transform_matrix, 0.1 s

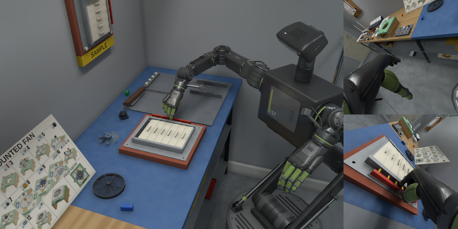R 421 -372 857, 24 -4 -97, 76 63 17, 0, tips 13 38 123, 18 55 126, 6 45 63, -10 42 56, -22 41 51. L 321 300 1001, 0 0 -100, -100 0 0, 96, tips 15 12 123, 21 -106 124, 4 -106 125, -13 -107 122, -28 -104 102. Base. Camera 976 776 1744, -36 -74 -56, -89 46 -3
right matrix: -0.605 0.758 0.244 0.421 0.775 0.631 -0.039 -0.372 -0.183 0.165 -0.969 0.857; gripper: 0.000; thumb: 0.013 0.038 0.123; index: 0.018 0.055 0.126; middle: 0.006 0.045 0.063; ring: -0.010 0.042 0.056; little: -0.022 0.041 0.051
left matrix: 0.000 -1.000 -0.002 0.321 -1.000 0.000 0.001 0.300 -0.001 0.002 -1.000 1.001; gripper: 0.096; thumb: 0.015 0.012 0.123; index: 0.021 -0.106 0.124; middle: 0.004 -0.106 0.125; ring: -0.013 -0.107 0.122; little: -0.028 -0.104 0.102
base: 0.000 0.000 0.000

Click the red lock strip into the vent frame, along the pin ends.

right matrix: -0.607 0.756 0.243 0.422 0.773 0.633 -0.039 -0.372 -0.183 0.164 -0.969 0.860; thumb: 0.013 0.036 0.123; index: 0.017 0.057 0.125; middle: 0.006 0.045 0.062; ring: -0.011 0.043 0.056; little: -0.021 0.041 0.051
left matrix: 0.000 -1.000 -0.001 0.321 -1.000 0.000 0.000 0.300 0.000 0.001 -1.000 1.001
